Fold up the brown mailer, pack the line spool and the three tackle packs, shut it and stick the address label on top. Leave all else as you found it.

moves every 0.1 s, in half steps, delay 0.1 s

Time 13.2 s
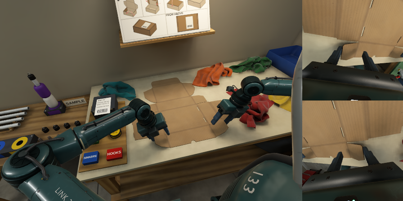C544 R569633349464593493591537519062e659576325 L505635334536593507591464518062e432572279

R460462491495500518500 L540462507502500480500
R457470490496500516500 L542468506503500482500e505494509
R453480491498500515500 L547480509504500484500
R453490491498500515500 L549490510504500486500
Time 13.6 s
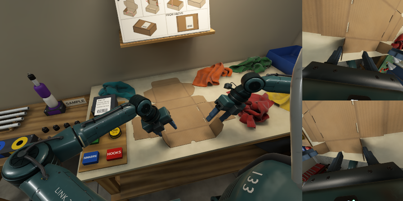C544 R561627347453588491586548518062e657577326 L514629336547588509586452517062e433571281

R455502491498500513500e481506512 L545502509503500489500
R458512492497500509500 L542512508501500489500
R462520493 L538522507
R469528493499500502500 L531528507
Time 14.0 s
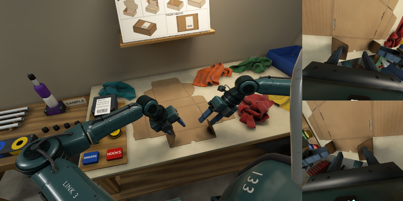C544 R552628346447584489582554517062e652579329 L523631338553584510582446517062e436574285

R475534495 L523532506
R484534496 L516534504
R491528498 L509530502
R496524499 L502526501
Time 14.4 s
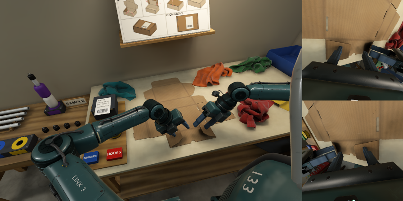C544 R548635345447584489582554517062e649582331 L527637339553584510582446517062e438577288

R500520500 L500520500
R503512503501500498500 L497510503501500502500
R507476517502500487500 L489478512498500513500
R514446538505500475500 L475446528495500525500e516448524
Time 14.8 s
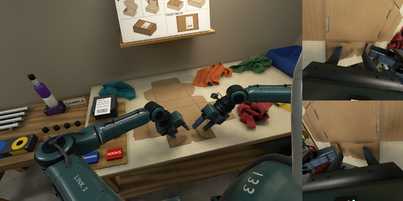C544 R548636346450586490584551517062e648582331 L526638339550586510584449517062e439577289

R520446567506500473500 L457444553496500528500e522446531
R530474585506500473500e483474512 L441472568495500526500e526464530
R532500599505500475500e462478518 L431500577495500525500
R532516599503500476500e454480520 L430516578494500523500
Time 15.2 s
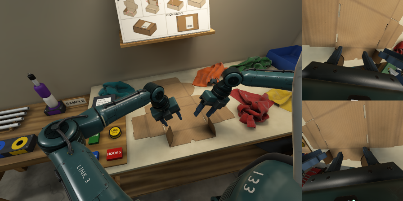C544 R554629362467594493592534519062e641575335 L514631353532594507593467519062e445568296

R532524599506500477500 L433524577496500520500
R534530598506500479500 L433528577498500520500e540506536
R531528595505500482500 L435528576498500520500e545504537
R530532593504500480500 L433532577498500520500e551508539
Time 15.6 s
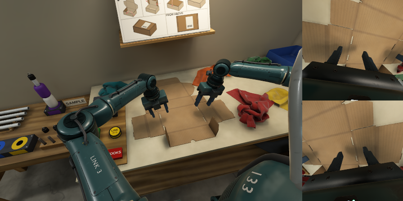C544 R560634383481598496596519520062e630573339 L500636369519598503596481519062e453570303

R529534589505500482500 L438534571498500520500
R527536582506500484500 L444534565499500517500
R520536551 L466536540499500511500
R506534521503500495500 L486534517
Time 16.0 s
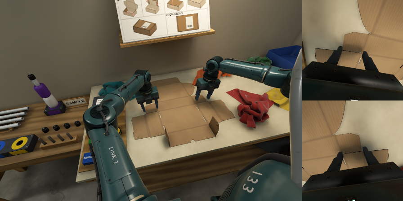C544 R566641398492600498598508520062e616577341 L489643381508600501598492519062e464574310

R501522504 L497522503
hold
hold
R489502499 L505504503501498502500
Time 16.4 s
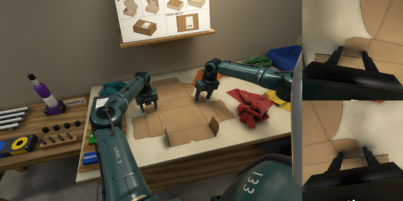C544 R566643399493600499598507520062e615578341 L489645381507600501598493519062e465575310

R481498499 L511502503
R477498499 L518500503
R485498498 L518500503
R489498497 L513500502501500498500
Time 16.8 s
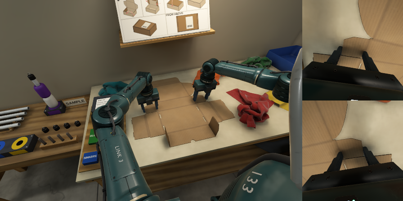C544 R563643399494600499598507520063e613578341 L491646382505600501598494520063e466575311

L513500502
hold
hold
R489496497500498500500 L511496501500500500500
R489490497501498496500 L511490501499500502500
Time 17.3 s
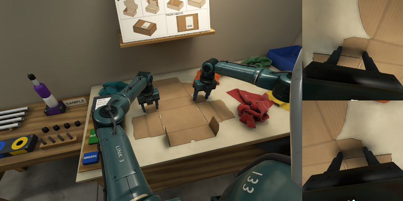C544 R563643399494600499598506520063e612577341 L491646382505600501598495520063e467575311

R487486498502498493500 L511486501498500507500
R487484498503498489500 L513484500499500511500
R484482496504498484500 L515482502498502515500
R484480494505500482500 L518480503495502518500
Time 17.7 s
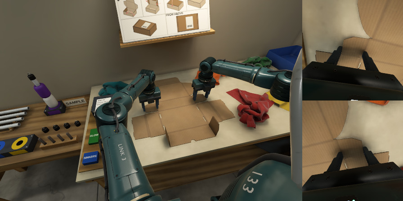C544 R563640399503600501598497521063e608575341 L491643382497600500598503521063e470572312

R482480495505500482500 L520480504496500520500
R484484496502498485500 L518484503498500515500
R502494499499498502500 L499496498501502496500
R522508504494500523500 L477508494503502476500e446498481
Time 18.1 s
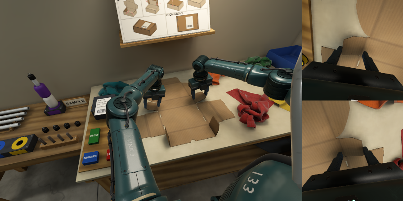C544 R560636398516599504596484521062e603573341 L493639382484599497597516520062e475571314

R531522507493502533500 L469520495507498467500
R515534502494500535500 L485530498509498466500
R498524501495500531500 L501526502506500471500
R489506499494500527500 L509506503505500474500
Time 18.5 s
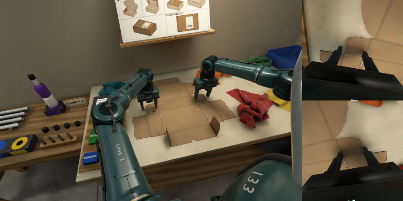C544 R565641399493600499598507521062e615578341 L489644381506600501598494520062e464574310

R484486496495500525500e519500501 L516486504506500473500
R482476497495500526500 L515476502506500473500
R480466496494500529500 L521468502506502473500
R473462494492500530500 L528462504506502471500
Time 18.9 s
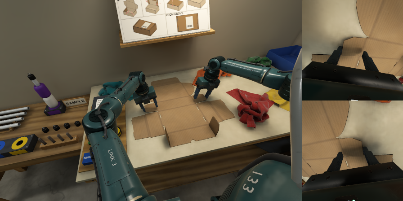C544 R563638399475597496595525520063e620578340 L491641382524597505595475520063e459576307

R462458491494498527500 L540456507506502473500
R457458490494498523500 L544458508505502475500
R457462490497500518500 L544462508502500480500
R455468491496500516500 L544470508502500485500
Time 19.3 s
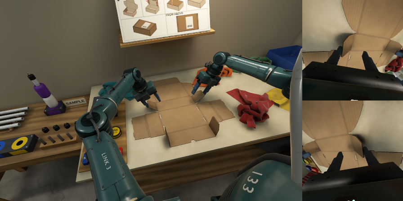C544 R556629397459591491589542519062e621578340 L498632383541591509589458518062e458576306

R453480489496500516500 L547480509504500486500e511498509
R453492491496500516500 L547490511504500484500e513504509
R455502489498500513500 L545502509502500487500e516506510
R457514490498500509500 L542512508501500489500e518514511
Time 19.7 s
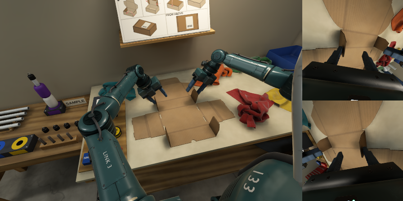C544 R546626395450586489584552518062e618579340 L508629385550586510584449517062e460576308

R462520493 L536520508
R467528493499500502500 L533528507501500498500
R478532496 L523534506
R484534496 L516534504
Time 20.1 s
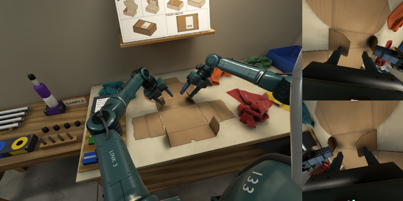C544 R539630394447584489582554518062e614582340 L515633387553584511582446517062e464579309

R491530498 L509530502
R496526499 L504526501
R500522500 L500522500
R504510499501500498500 L498512499499500502500
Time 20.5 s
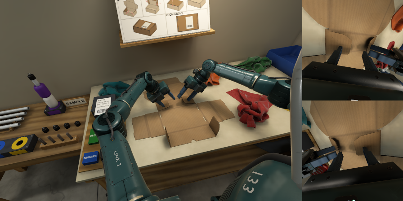C544 R537636393447584489582554518062e612585340 L517639387553584511582446517062e466582310

R513476488502500487500e518470505 L493476483498500513500
R527444473505500475500e538444507 L487446464495500525500
R546442453506500473500e563444502 L476444436494500529500
R567472440506500473500e576460496 L462472417494500527500
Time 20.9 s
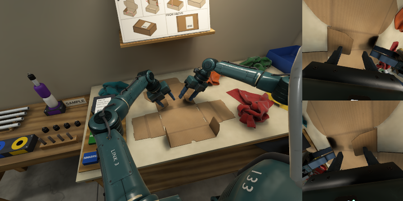C544 R541629389457590492588544519062e620577341 L515632382543590509588456518062e460574307

R585504451503500476500 L441502422493500525500
R595516469504500478500 L424518435494500523500e446482460
R602524486504500478500 L413526447496500520500e450486459
R602528492502500480500 L408528453495500518500e454492458
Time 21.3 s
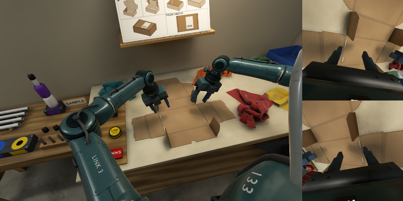C544 R559630381473596495594528520062e635573337 L502633367526596506594473519062e447569298

R605532495502500480500 L404530454495500518500e459494460
R601532496502500480500 L409530456496500520500
R597530496502500480500 L414532457496500520500
R584534495503498482500 L422536463494500516500
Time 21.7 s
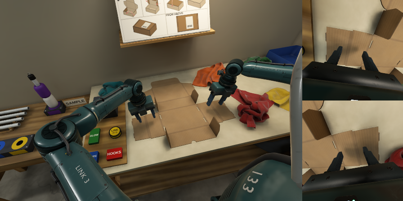C544 R581636380487599498597514520062e646573333 L482639357513599503597487520062e439569290

R552536499 L452536479497500509500
R518532499 L483532493
R504522499 L498520499
R500508500 L500508500
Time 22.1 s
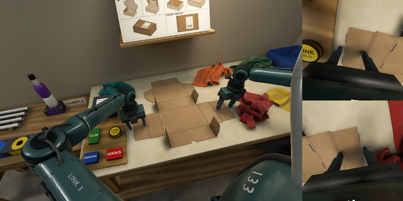C544 R590643379492600499597508521062e650575331 L474645353507600501598493520062e437571287

hold
hold
R494500500 L508504498
R487498498 L515502495500498500500
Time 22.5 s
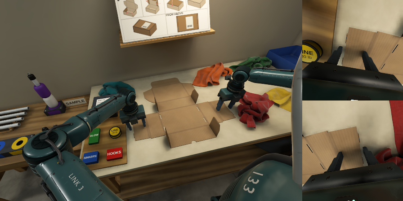C544 R590643379493600499597507521062e649575331 L474645353506600502598493520062e437571288

R480498498500498500500 L520500498
R482498497 L521500500
L513500502
hold
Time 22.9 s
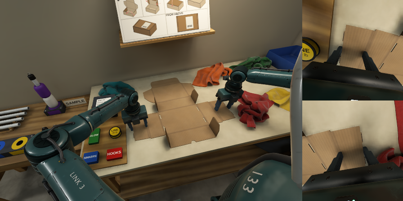C544 R588643379494600499597506521063e648575332 L476645352505600501598495521063e438570288

hold
R489494499500500500500 L511496503499500498500
R489490499501500496500 L509490502499500502500
R487486500502498493500 L509484503498500507500
R489484497503498489500 L511482503499500511500
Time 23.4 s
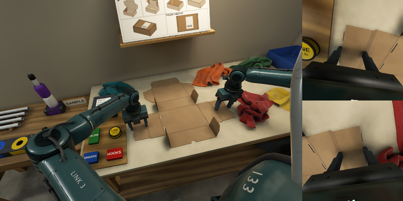C544 R587642379497600500598503521063e646574333 L476644352502600500598498522063e439569290

R486482496504500484500 L516482504498500515500e522476525
R482478497505500482500e467476516 L518480503497502518500e528472529
R480478496504498480500 L522476504496502520500e530476529
R477480494504498480500 L524478503496500520500
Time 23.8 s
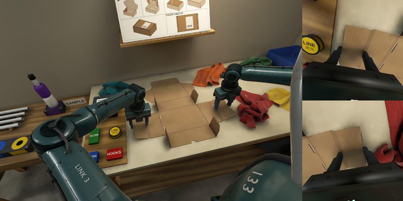C544 R586638379511599503597489521063e640570336 L477641353489599498597511521063e444565295

R475482495504500480500 L526482505496500520500
R473484494505500482500 L527484506496500520500
R473488494505498482500 L529488506495500518500
R470490492504498480500 L531490505495500518500
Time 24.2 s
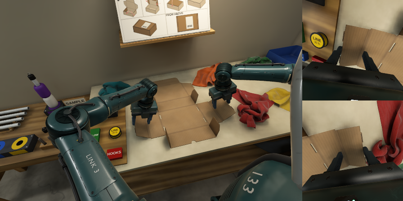C544 R583634378528596507594472520063e631567339 L480636353471596494593529521064e452562301

R471494494503498482500 L531494505494502516500
R477498494501500489500 L526498505497502511500
R513496502498500513500 L489494499504500486500
R542496508491500540500 L458494492511500459500
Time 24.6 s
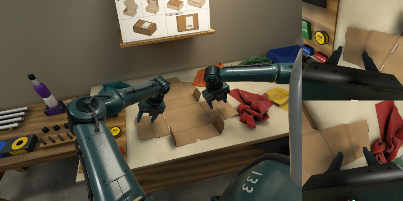C544 R579632377538592509590461520062e627566340 L485635354461592492590539519062e456561304

R556496512488500552500 L442494488511500447500
R540492509490500549500e597510462 L451496490511500453500
R484474496493500533500e535496485 L469496495508500470500
R422458484497500518500e471486513
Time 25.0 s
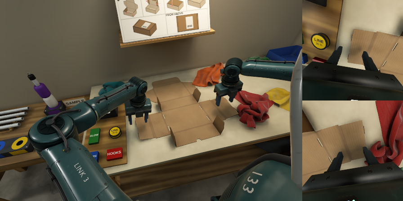C544 R588631379505600502598495522062e645568334 L474634352494600499598506521062e439564289

R382466475498500507500e431484527
R375488473 Le503496503
R377504473
R381510473
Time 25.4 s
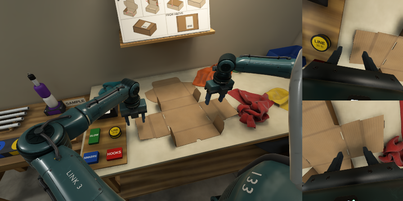C544 R564625374500600500598500522062e628565339 L474634352496600500598504521062e439563289

R403536477
R431560485
R460574491
R477572494
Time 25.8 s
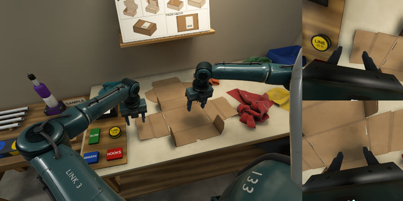C544 R546634370500600500598500522062e614572341 L474634352496600500598504521062e439563289

R491558497
R498538501
R500518500
R500516500
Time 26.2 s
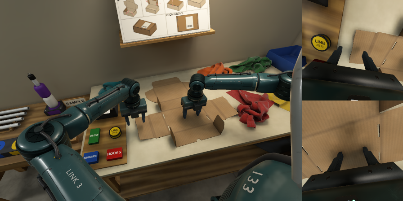C544 R544643369500600501598500521062e612576341 L474634352496600500598504521062e439563289

hold
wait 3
L499502502
L499504502
L499504502
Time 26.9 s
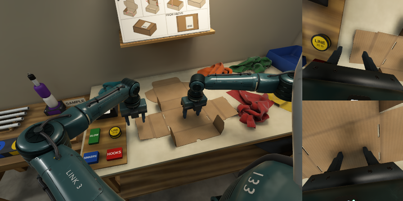C544 R544643369500600501598500521062e612576341 L474634352496600500598504521062e439564289

hold
hold
R517476507500498500500e517480501 L507510502501498496500
R536438514500496500500e537462499 L513520500502496491500
R554410519500494500500e551450497 L518524499501496489500e497506497
